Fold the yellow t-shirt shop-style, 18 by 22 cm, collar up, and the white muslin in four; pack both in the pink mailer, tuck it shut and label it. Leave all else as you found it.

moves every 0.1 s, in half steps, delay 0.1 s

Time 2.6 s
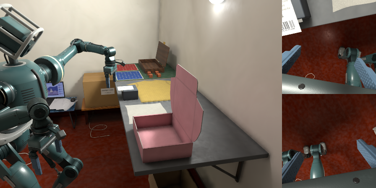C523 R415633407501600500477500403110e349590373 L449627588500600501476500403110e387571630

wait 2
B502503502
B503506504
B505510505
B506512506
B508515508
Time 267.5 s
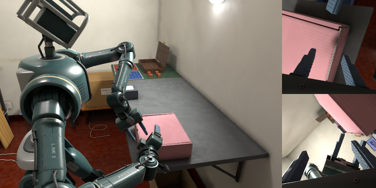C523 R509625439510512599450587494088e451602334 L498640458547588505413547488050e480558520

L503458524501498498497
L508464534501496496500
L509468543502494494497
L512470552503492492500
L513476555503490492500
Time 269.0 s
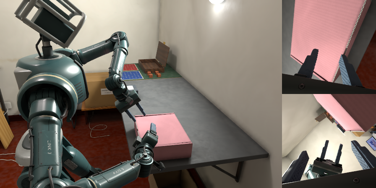C523 R504625443510512599450587495088e447602338 L496627478552585510417553483044e470547539

B478531499
B477532499
B478531499
B480528499
B483524499
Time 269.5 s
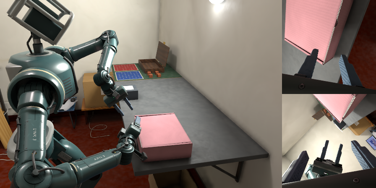C523 R489625457510512599451587495088e431602351 L480627492552585510417553483044e455547553

B487518499
B492511499
hold
hold
hold
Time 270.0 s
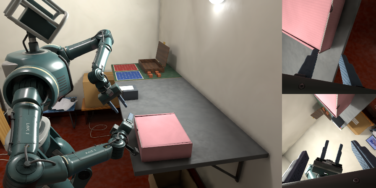C523 R482625462510512599450587495088e423602358 L474627498552585510417553484044e448547560

hold
hold
L508504528501500498500
L515510556
L516512566501498496500
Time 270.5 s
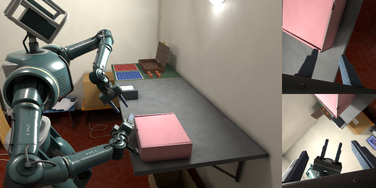C523 R483625462510512599450587495088e423602358 L476627501552585510417553484044e448547561

L512512565502498494500
L512514565500500494500
L509516568500500494500
L507516568503500492500e473504550
L505516567503500492497e470502547
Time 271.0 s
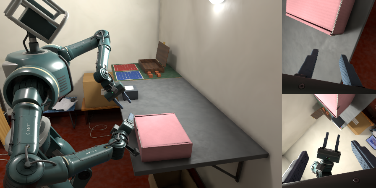C523 R482625462510512599450587495088e423602358 L479631520557582511420558484044e441550578

L503518566503500491500
L500522570501498490497e463534561
L500526570502498488500e458558570
L499528571503500486500e443572576
L499528571503500486500e434570571
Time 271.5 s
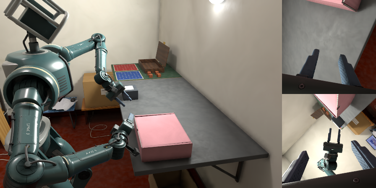C523 R482625462510512599450587495088e423601358 L479637539565575513427566485040e431557594

L498526571503500484500e426566564
L496522570504500482497e417564559
Re500500500 L491520571504500482500e408558549
L487512570504500482500e402550541
L483508570504500480500
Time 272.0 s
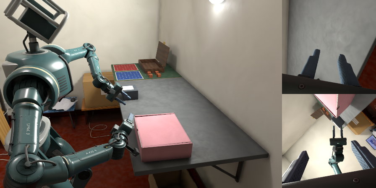C523 R482625462510512599450587495088e423601358 L477644559575564515438577487037e409575610

L474506571504500476500
L466506571504500476497
L462504570504500476500
L461502567504500474500
L460502565506500475500
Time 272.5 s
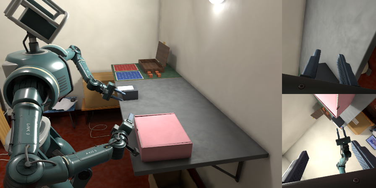C523 R482625462510512599450587495088e423602358 L468645579587545518456589490034e382580617

L460502565506500475500
L463502559504500476500
L468500557503500478497
L473500554504500480500
L477500551504500482500
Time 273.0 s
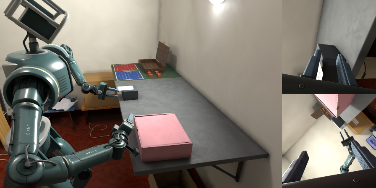C523 R482625462510512599450587495088e423602358 L458646596595523520477597495031e366578616

L480500548504500482500
L480500548503500484500
L480502546503500484500
L484500543503500484500
L487500540503500486500
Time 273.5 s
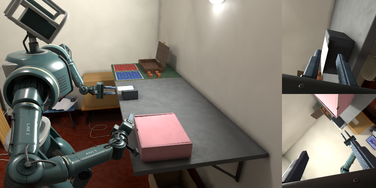C523 R482625462510512599450587495088e423602358 L452646609598507520493600499031e363578615

L488500536502500488500
L493500521
hold
hold
L500500500
L500500500500498500494
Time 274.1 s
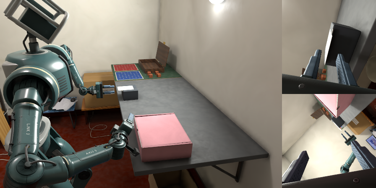C523 R482625462510512599450587495088e423602358 L450646615598500520500600500031e364579616

L508500503
L518500504500500500495
L525500506
L528500505500500500495
L530500506
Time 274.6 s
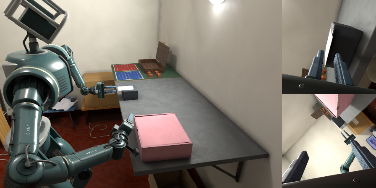C523 R482625462510512599450587495088e423602358 L453646616598500520500600500022e366579616

L530500506500500500495
L526500504
L520498504
L509498503
hold
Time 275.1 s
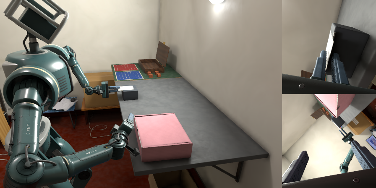C523 R482625462510512599450587495088e423602358 L460646617598500520500600500012e370581616

hold
L500500500500500500496
hold
hold
L500500500500500500497
hold
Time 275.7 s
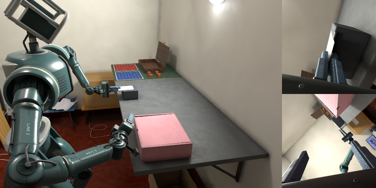C523 R482625462510512599450587495088e423602358 L461645617598500520500600500006e370581616

hold
hold
hold
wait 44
L500500500499500502500
L500500500499500504500
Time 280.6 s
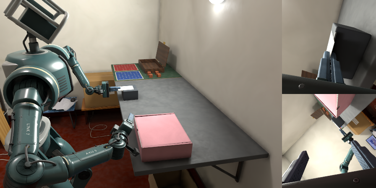C523 R482625462510512599450587495088e423602358 L461645617598500520500600500000e370581616

L498498499498500506500
L498494499499500508500
L498492499499500508500
L496490499497500508500
L494490500499500510500
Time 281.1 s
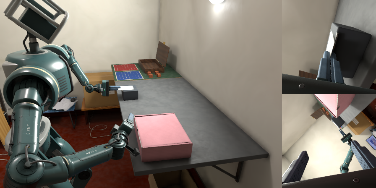C523 R482625462510512599450587495088e423602358 L461644617598506520494600499000e367579616

L492486499499500510500
L492486497497500509500
L492486499499500510500
L490486499500500506500
L489488496499500504500
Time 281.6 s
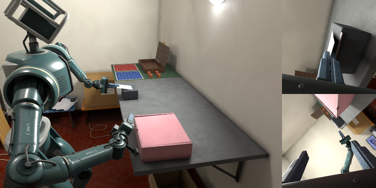C523 R482625462510512599450587495088e423602358 L458640617597516520485599497000e358575614

L492492497
L498498499
hold
hold
L501480498e489488496
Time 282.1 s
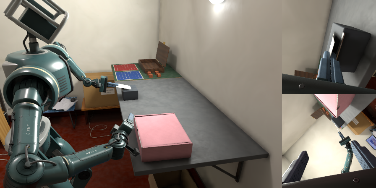C523 R482625462510512599450587495088e423602358 L457639616597517520483599496000e355574614

R500500500500500500497e496506501 L501458496500502500500e475480492
Re495512503 L502452494500504500500
L503458491500506500500
R501498498 L506464489500506500500
L505472485500506500500
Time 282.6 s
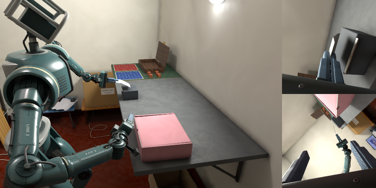C523 R482625462510512599450587495085e423603359 L458629615597517517483599497000e349570612

L508480482500508500500
R501500498500500500497 L509486478500510500500
R501498498 L513490473500512500500
R501498496 L518490466500514500500
L522492459500516500500
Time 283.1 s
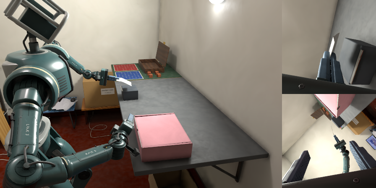C523 R483625462510512599450587495082e422602358 L460624608598518508482598498000e348569611

R501500498500500500496 L524494453500518500500
R503498497497502501500 L526494447499520502500
R508496496497502503496 L529494444499522502500
R511494497494502506500 L531494439499524502500
R516494495491504509495 L533496437501524503500
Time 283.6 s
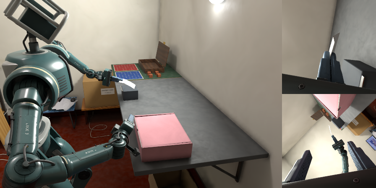C523 R484624461511514598449586494074e423601358 L468622594598519489482598502000e352571613

R520494492488506511500 L534496435501524503500
R523492493487506513496 L535496434501526503500
R527490494484506516500 L535496432501526503500
R530492493482506517497 L536496430501526503500
R532492492481508519500 L535496432501524503500
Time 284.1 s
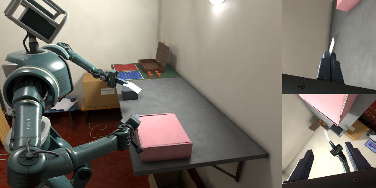C523 R490622459514528595438577486062e427595357 L478621576592521466480598507000e363575616

R532492492479510518496 L535496432501524503500
R532492492479508518500 L533498431501524503500
R534492494481508519496 L532498435501522503500
R534494494481510519500 L535496434503524503500
R531496496481510519496 L538496430505524504500
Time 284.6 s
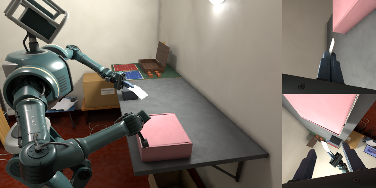C523 R499620457515548586424562478054e434592360 L488621557581524446480597513000e379579617

R529498495482508517500 L540496423504524506500
R525500496485506514500 L542498419506526506500
R522504499485506514500 L542498417508526507500
R522504499485506512495 L543498415508526507500
R522504499487506513500 L545498414509526505500
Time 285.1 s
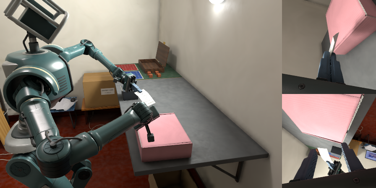C523 R507620456512563576415546475046e443592365 L500620535564532430479595524000e406569612

R522504499487506513500 L545498414509526505500
R521504501487506513500 L544498418508526507500e592456419
R521504501487506513495 L541498421508524507500e581464415
R522504499488506511500 L535500425509522505500e568472415
R522506499486506510497 L533498433509522505500e558478416
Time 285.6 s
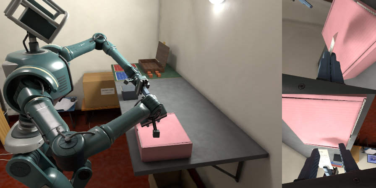C523 R513621456508573568409532476040e451592371 L512620512543541419481591537000e433557591

R521508501487504513500 L528500442507520504500
R521506501488504511500 L523500449508516503500
R519508500488506511500 L518502458506514502500
R519508500488506511495 L515500463506512502500
R521508501488506511500 L512502464506512502500
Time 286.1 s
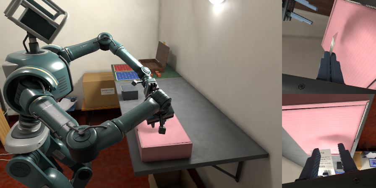C523 R518623456503581558404519478033e458592378 L519620498527548416485588546000e445553571

R521510501488504511500 L513502466504512501500
R521510501488504511497 L513502468504510501500
R519512500488506511495 L509502472504510501500
R519510500489506509500 L508502475504508501500
R518512502489504509497 L507504479504508499500
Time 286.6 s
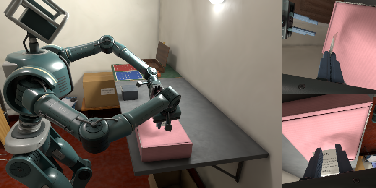C523 R524626456496587548402506481027e465590386 L522620489517552416489585551000e451555559

R518514502489504509500 L506504483504506499500
R516514501489504509500 L504504489503504499500
R511508499 L502502494
R504502501497502501500 L501500498500502500500
R500500500
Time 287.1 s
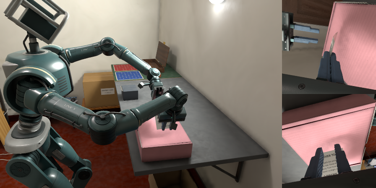C523 R528629456491591541401498484024e470589394 L523621486514554417492584553000e452557553

hold
L500502500
L501508498
L502514494
R499500502 L501520496
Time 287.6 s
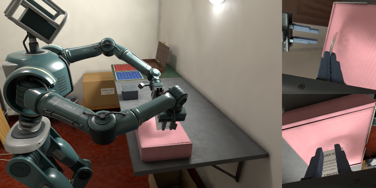C523 R528629456492591541401498484024e470589394 L523622485513554417492584553000e453558553

R499500504 L501524498
R498502506 L500524500
R498502506 L500522500
R500500506 L501516503
R499500508 L500514506
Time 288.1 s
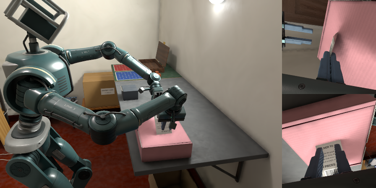C523 R528629458492591541401498484024e470589395 L523628485513554417492584553000e454562552

R498502512 L497514509502500501500
R497504516 L498514512
R497508522 L499514510502500501500
R497510527 L499516510502500501500
R496512530 L499518510504500501500
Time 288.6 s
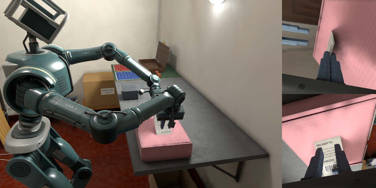C523 R527630462492591541401498484024e471589397 L523632488513555418492583555000e454564553

R496514532 L499520510
R494514530 L497520508502500501500
R496514526 L499520508503500499500
R496516524 L500516506503500499500
R497518522 L499516504502500501500
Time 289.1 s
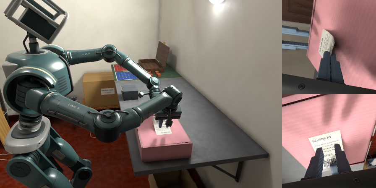C523 R526634470492591541401498484024e472591401 L522637490513557419491582557000e454567553

R497520520 L499514502502500501500
R499522516 L499510502502500501500
R499514508 L500506500
R499504502
hold
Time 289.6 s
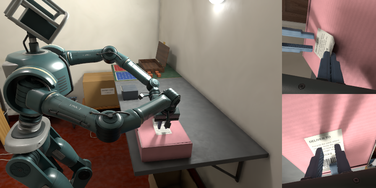C523 R525639474491591541401498484024e472594404 L522640491512558420491581558000e454569552

hold
hold
hold
L501498498
hold
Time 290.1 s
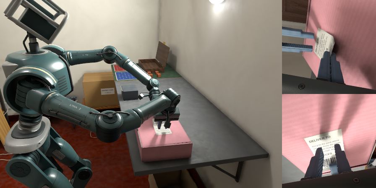C523 R525638474492591541401498484024e472594404 L522640491513558420491581558000e454569552

hold
hold
R500508500
R500518500
R500520500
R500516500
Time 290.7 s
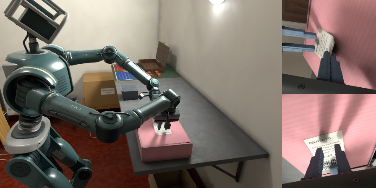C523 R525640474492591541401498484024e472594404 L522640490512558420491581558000e454569552

R500514500
R500510500
R500508500
R500510500
hold
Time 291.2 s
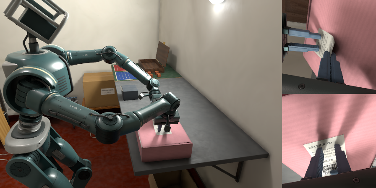C523 R525643474492591541401498484024e472595404 L522640490513558420491581558000e454569552

hold
L501500498502500501509
L501498496502500501514
L501496496500500500500
L501496496
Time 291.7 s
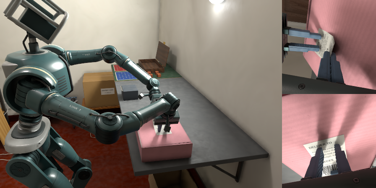C523 R525643474492591541401499484024e472596404 L522639490513559420491581558000e454568552

L500494500
L499492508
L499490516e499494516
L500488519e495492522
L499486521
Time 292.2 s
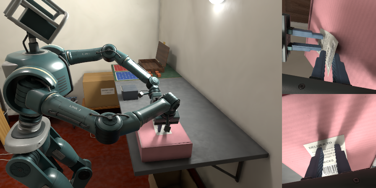C523 R525643474492591541401499484023e472596404 L522637492513559420491581558014e454566554

L499482523500500500507
L496476526
L495470528499500502508
L494470530
L494476532500500500504
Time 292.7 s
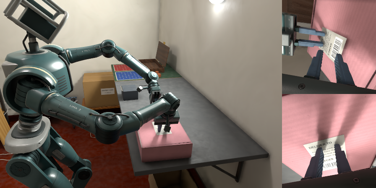C523 R525643474492591541401499484024e472595404 L521631498513559420491581558025e452561559

L491484533
L491488533500498500504
L489490534498496499500
L487490534496494499504
L487492534496492499500
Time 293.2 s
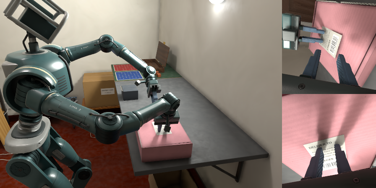C523 R525643474492591541401499484023e472595404 L518626507515558420490581557033e448555567

L484490535494490498503
L482492536494488498500
L482492536494486498504
L479494537492484497500
L479492539491484495504
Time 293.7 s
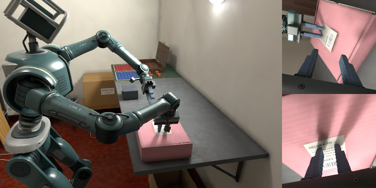C523 R525643474492591541401499484023e472595404 L513623517524554419486584552044e441551578

L477492539491482495500
L475494538491480497504e449512563
L474496540489478496500e442522567
L472496541487476494504
L472494541487474494500
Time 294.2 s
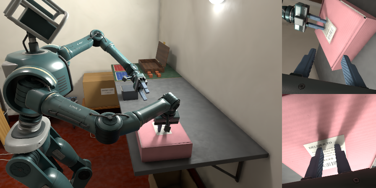C523 R525643474492591541401499484023e472596404 L506621528542545421481589541052e427553595

L469496542487474494503
L467498544485472493500
L469498542485474495500
L480498527492484497500
L495500509
